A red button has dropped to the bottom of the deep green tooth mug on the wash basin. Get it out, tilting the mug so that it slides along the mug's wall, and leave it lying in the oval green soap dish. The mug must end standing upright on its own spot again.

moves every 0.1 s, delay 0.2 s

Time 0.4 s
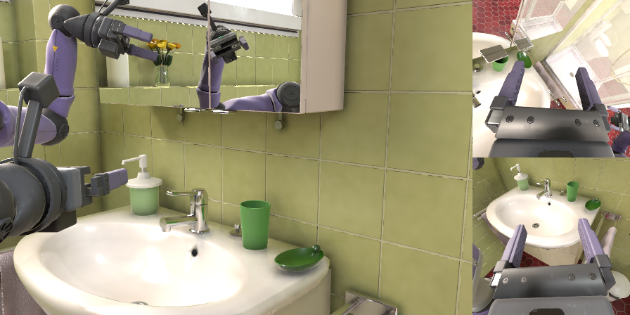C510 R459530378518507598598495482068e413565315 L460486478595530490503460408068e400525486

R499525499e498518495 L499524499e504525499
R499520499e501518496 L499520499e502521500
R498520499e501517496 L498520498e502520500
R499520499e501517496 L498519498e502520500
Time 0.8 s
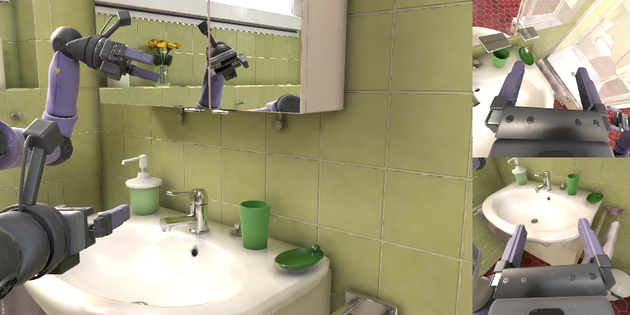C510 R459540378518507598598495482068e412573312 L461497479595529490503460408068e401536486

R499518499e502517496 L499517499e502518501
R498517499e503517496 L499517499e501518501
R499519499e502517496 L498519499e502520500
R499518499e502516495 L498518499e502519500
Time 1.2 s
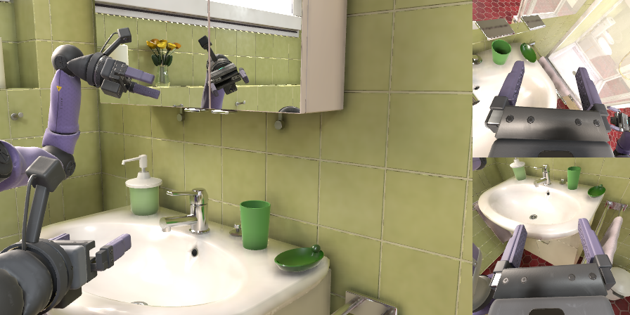C510 R459549378518507598598495482068e412581310 L460506479595530491503460408068e402545486

R498515498e504515494 L498515499e500515501
R498508498e505510494 L498508498e499509502
Re504503496
L498499499
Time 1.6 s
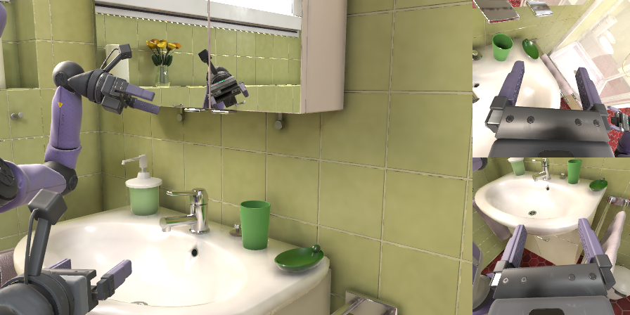C510 R459556378518507598598495482068e413587307 L460512479595530490503460408068e402552487

hold
hold
hold
L502507499501499500500
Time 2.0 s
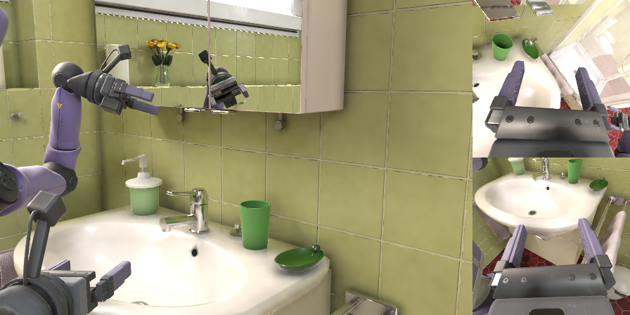C510 R459556378518507598598494482068e413587307 L460512479595529490503460408068e402552487

L506516501502498501500
L511528503503497503500
L516538505505496504500
L519544506506495504500
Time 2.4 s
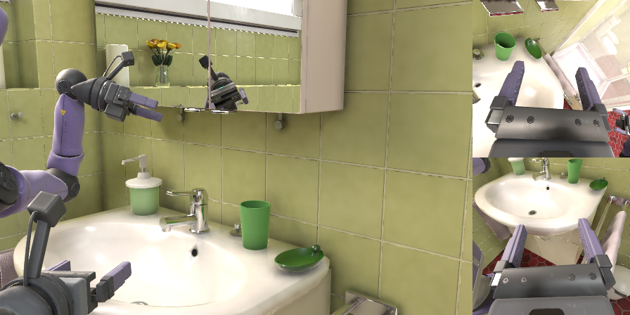C510 R459556378518507598598495482068e413587307 L463520480595532494507463407068e405558485

L521546506506494505500
L521546507506494505500
L522545508506494505500
L523545509507493506500
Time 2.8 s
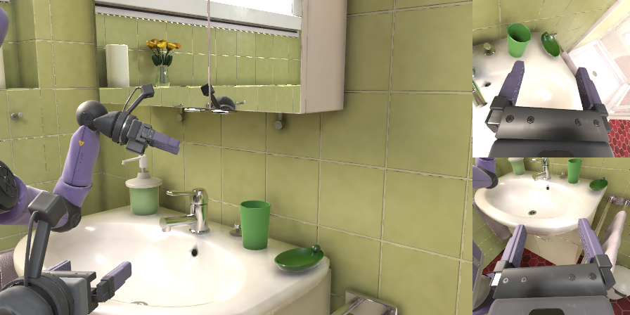C510 R459556378518507598598495482068e413587307 L473540483592538505516472405068e405572480

L524544510507493506500
L525543511508493506500
L526542511508492506500
L526539512508492506500
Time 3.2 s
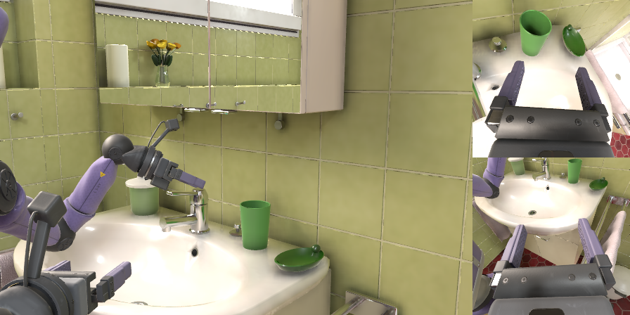C510 R459556378518507598598495482068e413587307 L485561488587545519528485405068e404579475

L525534512508492506500
L519524510506494504500
L512514506504496503500
L505506503
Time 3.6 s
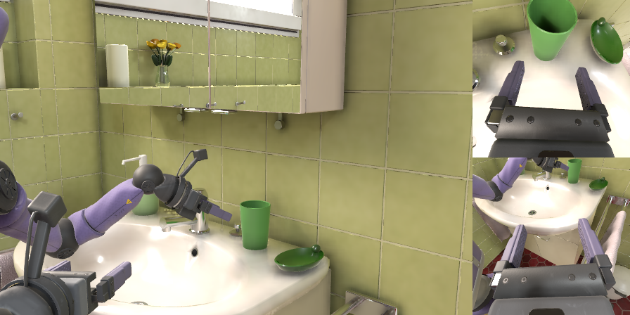C510 R459556378518507598598495482068e413587307 L496576493580549533539498408068e409581473

hold
hold
hold
hold
L499498499
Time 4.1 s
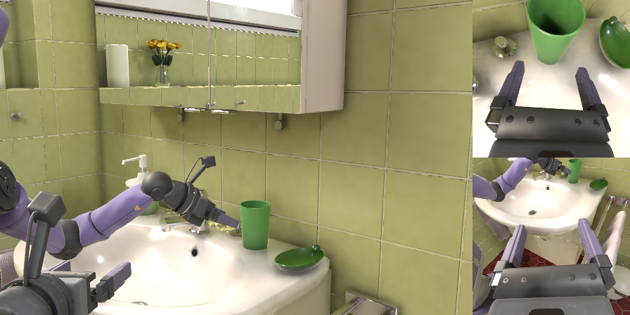C510 R459556378518507598598495482068e413587307 L497578494579550535541500409068e410581473

L498498499
hold
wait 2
L502502501
L507507503
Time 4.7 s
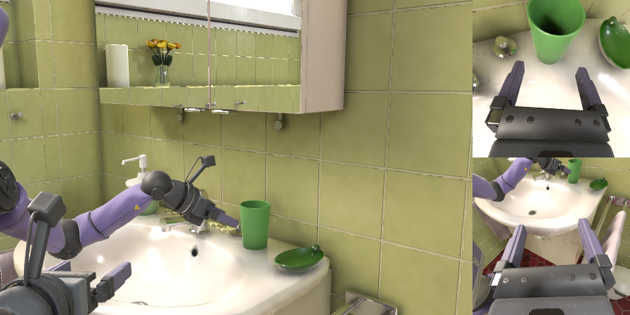C510 R459556378518507598598495482068e413587307 L497577494579550535541500409068e410581473

L514513506
L519517508
L521518509
L520516509
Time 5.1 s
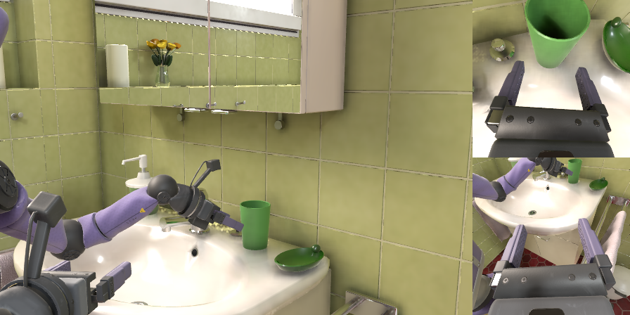C510 R459556378518507598598495482068e413587307 L502582496579550535541500409068e415581471

L517511507
L514506506
L510503504
L505502501
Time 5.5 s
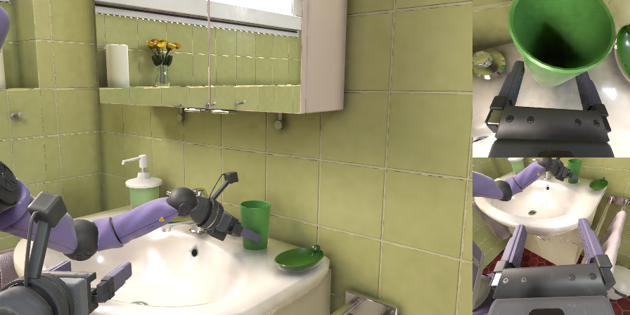C510 R459556378518507598598495482068e413587307 L510588500579550535541500409068e420580469

L501500500
hold
hold
L499499499500500499493
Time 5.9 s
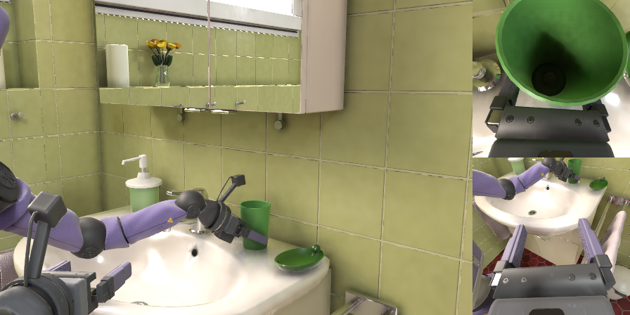C510 R459556378518507598598495482068e413587307 L513590501579550535541500409068e423578468

hold
hold
hold
L498499499500500500493
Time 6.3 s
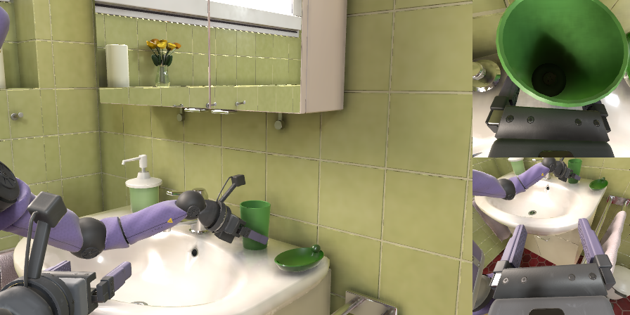C510 R459556378518507598598495482068e413587307 L514590501579550535541500409062e423578468

hold
L499499499500500500493
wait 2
L499495498
L500490497498500500500
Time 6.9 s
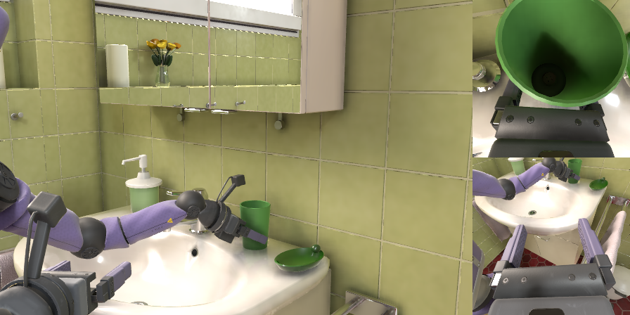C510 R459556378518507598598495482068e413587307 L514590501579550535541500409061e423578468

L502482493494499498500
L504476488490498497500
L507474482486499497500
L510475477483499496500
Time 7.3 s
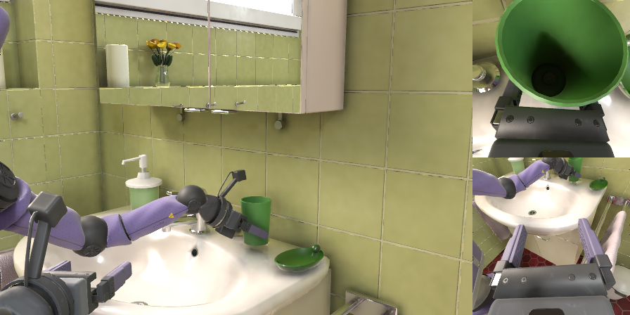C510 R459556378518507598598495482068e413587307 L515585499580551533542493409061e426576468

L512478473482498495500
L514482471482498495500e517491490
L515486469482498496500e516491489
L515489468482498496500e515493489
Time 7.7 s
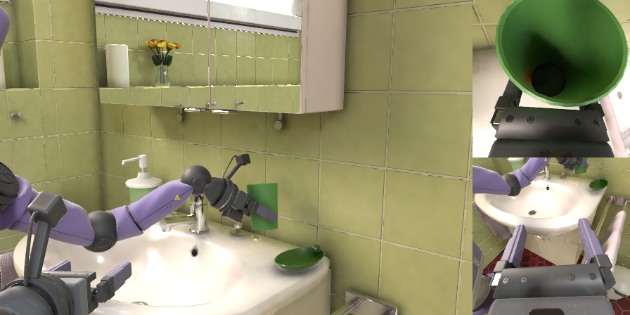C510 R459556378518507598598495482068e413587307 L519576491582553523543471414061e431574465

L516492467483499495500e514495488
L516495467482499495500e514496485
L516498466482498495500
L516501467483498495500
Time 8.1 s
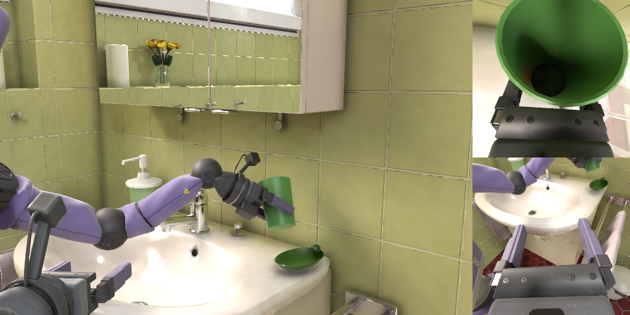C510 R459556378518507598598495482068e413587307 L528571475585551509542443429061e439571459

L515504468482498496500
L514506469482498496500
L513507472483499495500
L512508474483499495500
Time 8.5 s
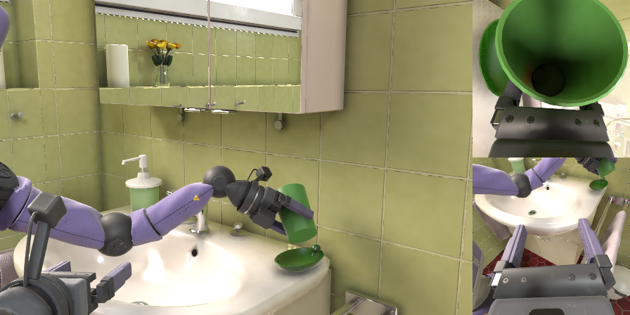C510 R459556377518507598598495482068e412587307 L535572462588547500540425447061e442571452

L510509478483498496500
L508509481484498496500
L504507487488499497500
L501504493493499498500
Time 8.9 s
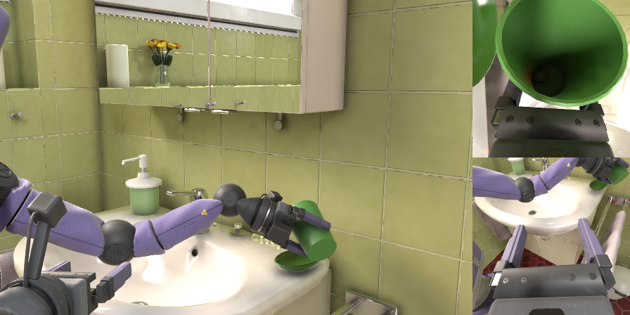C510 R459556377518507598598495482068e412587307 L542577450592539489535410473061e445573444

L500501497497499499500
L498499499499500500500
hold
hold
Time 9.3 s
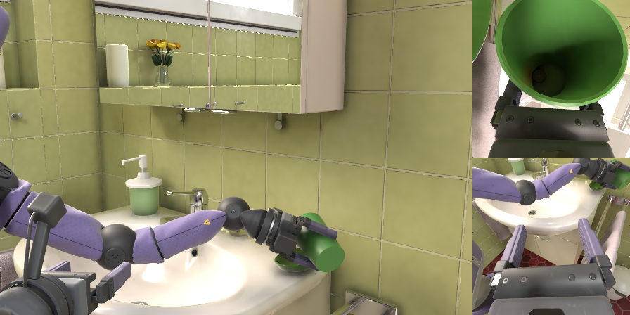C510 R459556377518507598598495482068e412587307 L544579447593535487533407483061e445573442

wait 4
L497498500
hold
hold
hold
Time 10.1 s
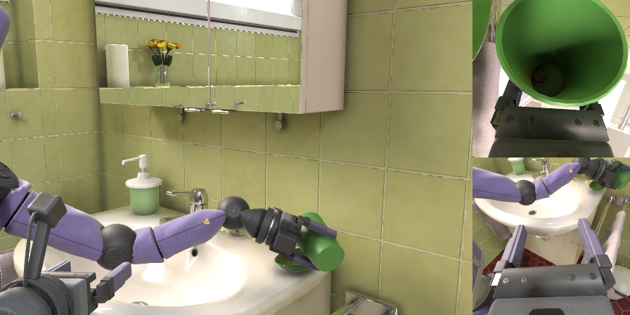C510 R459556377518507598598495482068e412587307 L543578447593536487533407483061e445573442

L498499500498500499500
L498499501495500498500
L497498502490500496500
L497497502487500495500
L497496503485500495500
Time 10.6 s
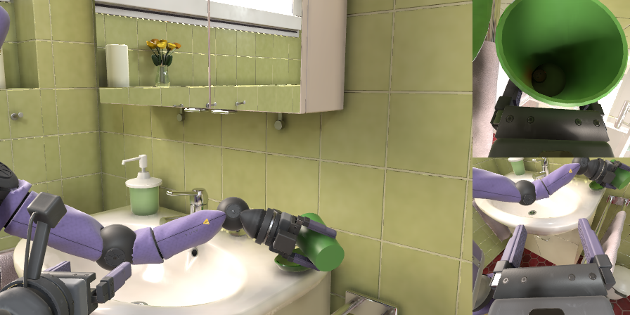C510 R459556377518507598598495482068e412587307 L543578447593533485531406488061e444574443

L496494504484500495500
L496493505484500495500
L496493505485500495500
L496493504487500495500
